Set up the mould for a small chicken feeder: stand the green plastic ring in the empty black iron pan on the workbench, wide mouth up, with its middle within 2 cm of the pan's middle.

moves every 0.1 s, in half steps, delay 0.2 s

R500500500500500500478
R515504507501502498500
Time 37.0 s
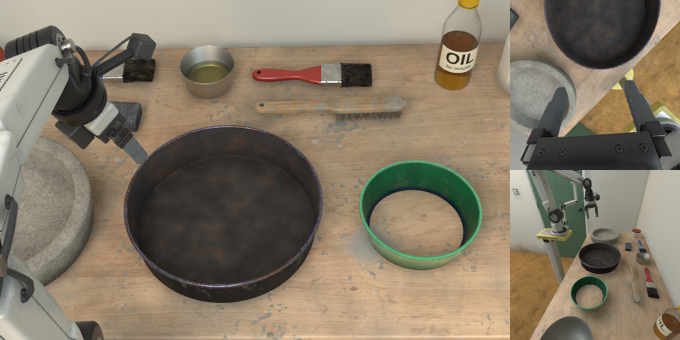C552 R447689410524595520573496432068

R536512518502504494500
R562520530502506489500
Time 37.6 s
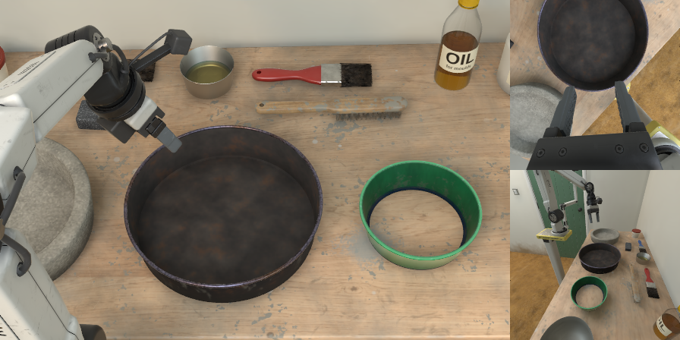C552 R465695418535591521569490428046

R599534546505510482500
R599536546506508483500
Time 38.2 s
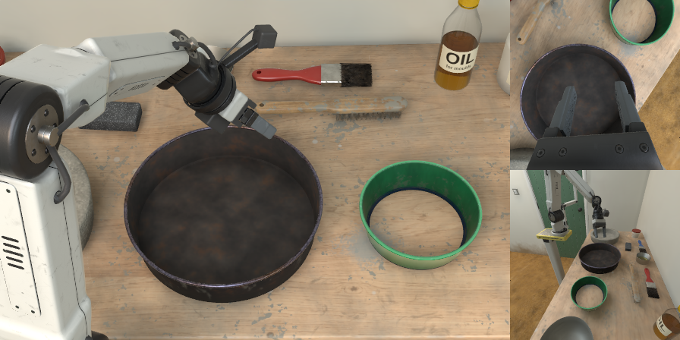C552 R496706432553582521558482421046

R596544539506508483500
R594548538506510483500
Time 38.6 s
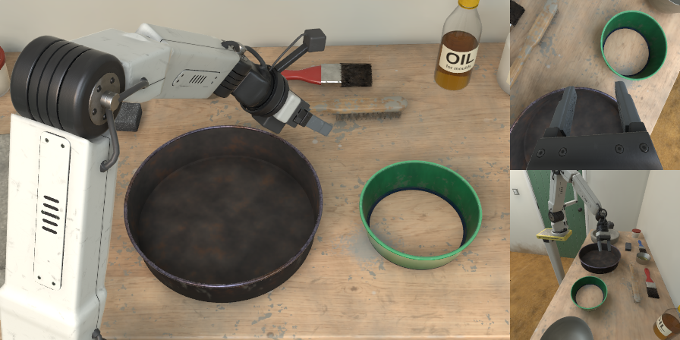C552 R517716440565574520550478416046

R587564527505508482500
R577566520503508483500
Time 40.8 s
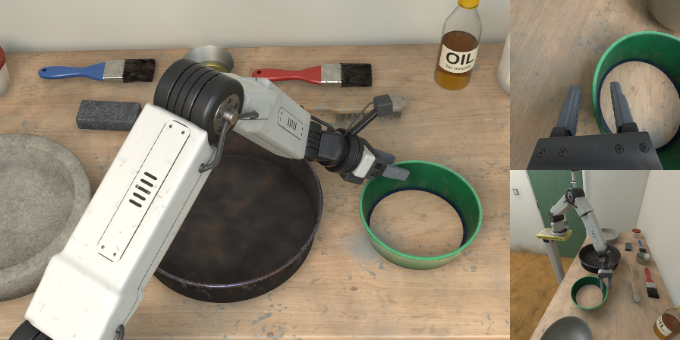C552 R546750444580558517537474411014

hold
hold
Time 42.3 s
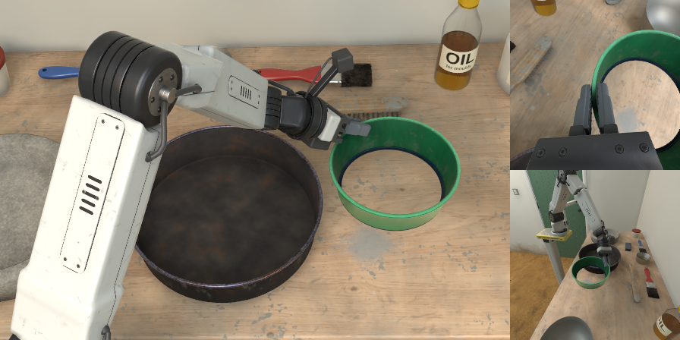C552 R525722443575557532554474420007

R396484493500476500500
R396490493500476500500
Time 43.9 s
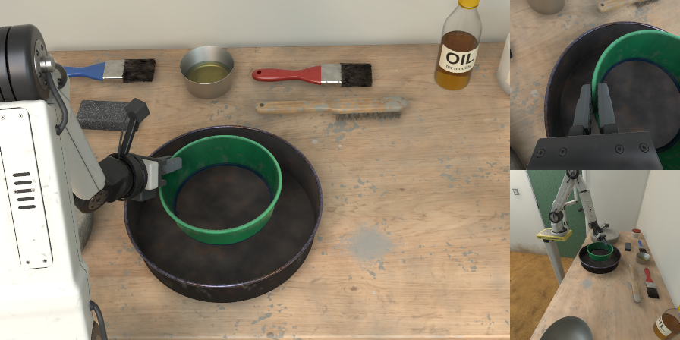C552 R457737439550557565586474457007

hold
R501524498
R501550498
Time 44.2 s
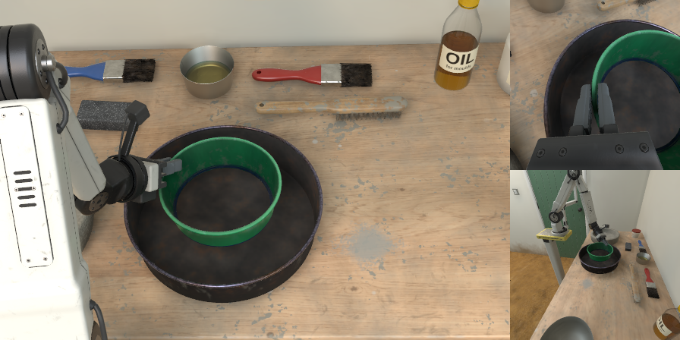C552 R457737439550558565586474457007

R501552498
R499540497
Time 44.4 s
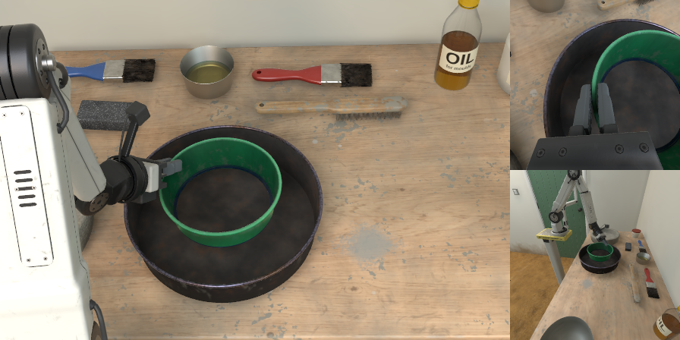C552 R457741439550558565586474457007

R498526499
R500518500
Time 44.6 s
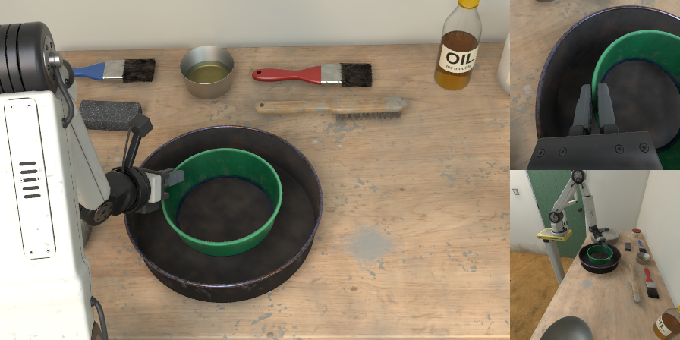C552 R457746439550558565586474457007

R500510500497500501500
hold
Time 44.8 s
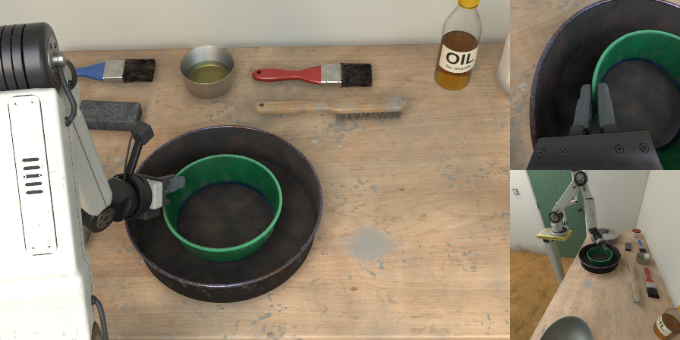C552 R457748439550557565586474457007

hold
R500500500500500500525
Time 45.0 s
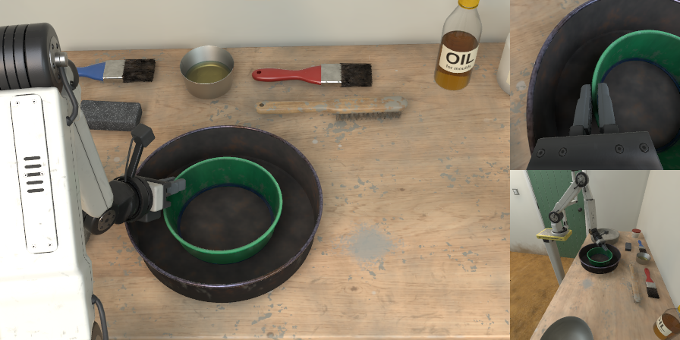C552 R457749439550558565587474457007

hold
hold
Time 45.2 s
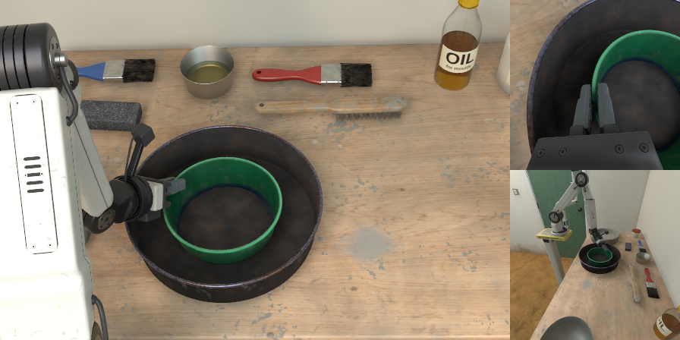C552 R457749439550558564587474457007

hold
R500496500
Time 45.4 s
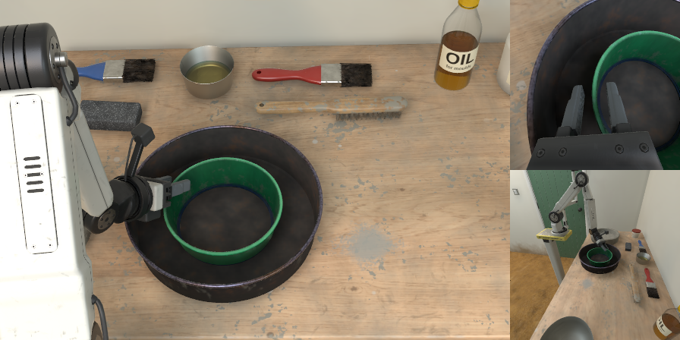C552 R457749439549558564587474457032

R498480499
R497462498
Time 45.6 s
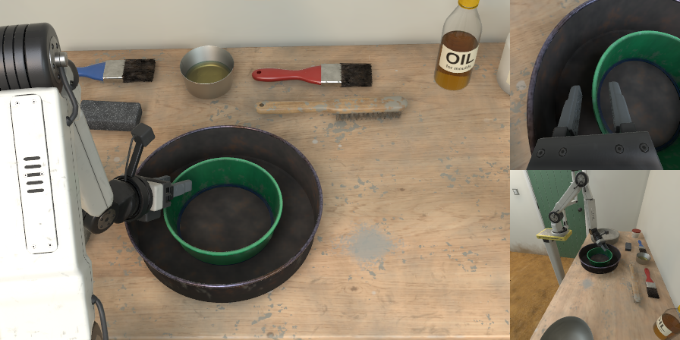C552 R457749439550558564587474457032

R490440494
R480422490500500500536
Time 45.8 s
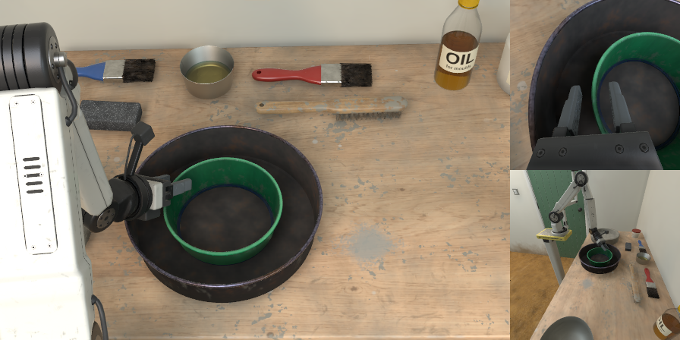C552 R456746439550558564586474457032

R467414484
R460416482
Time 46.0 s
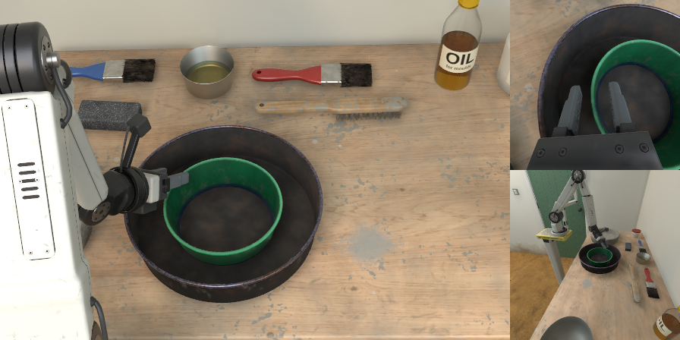C552 R455739438550558564586474457036

R460430482
R467448484
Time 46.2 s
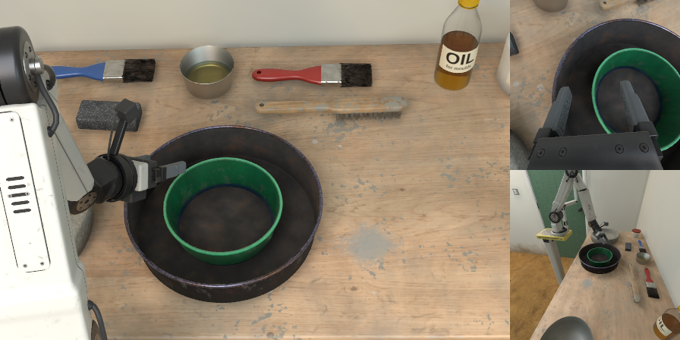C552 R451730436549558565587474457068

R480472490
hold
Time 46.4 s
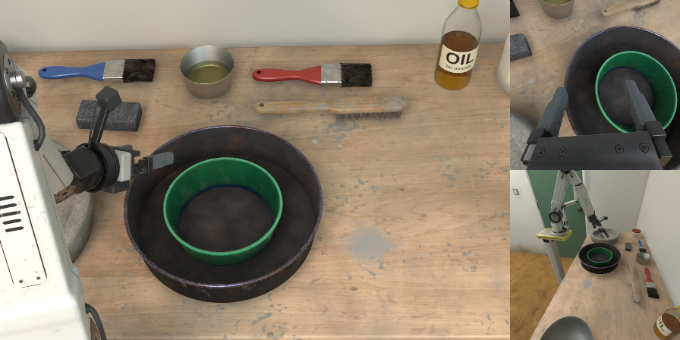C552 R447723434549558565587474457068

hold
hold
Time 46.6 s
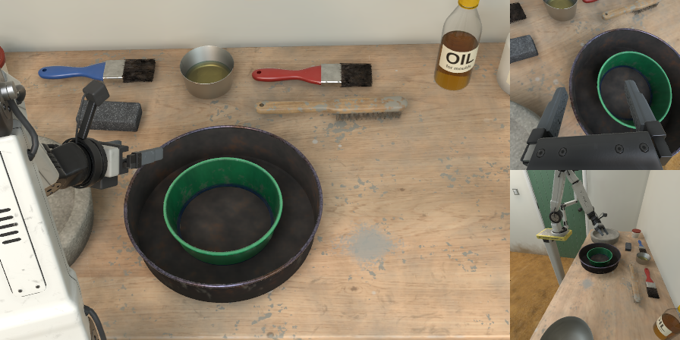C552 R445721433549558565587474457068

hold
hold
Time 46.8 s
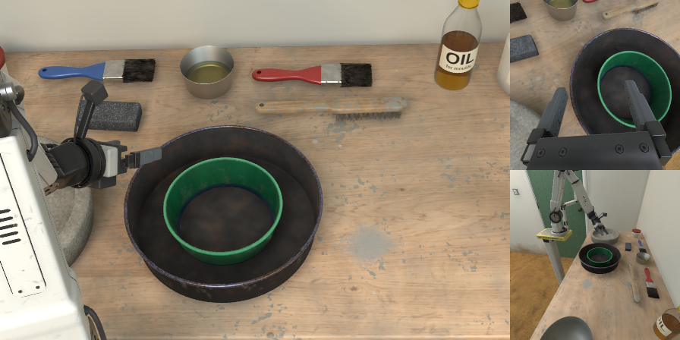C552 R445721433549558565587474457068

hold
hold
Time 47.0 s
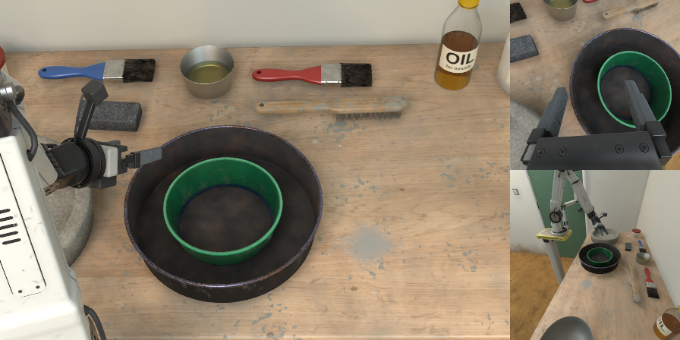C552 R445721433549558565587474457068

hold
hold
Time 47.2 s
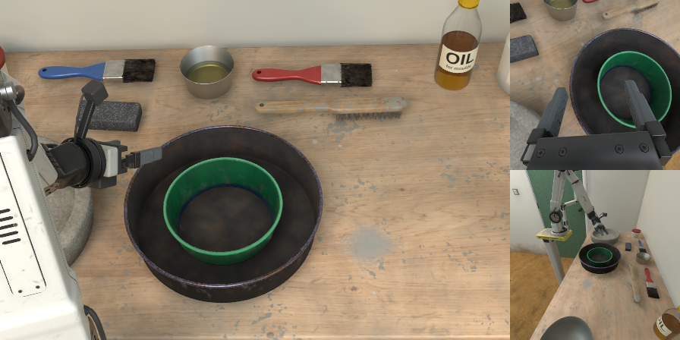C552 R445721433549558565587474457068

hold
hold
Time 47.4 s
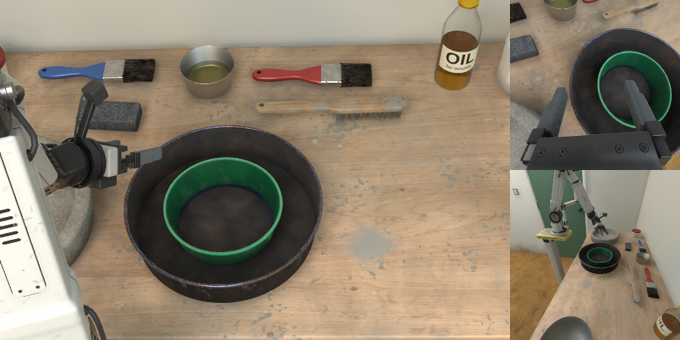C552 R445721433549558565587474457068

done
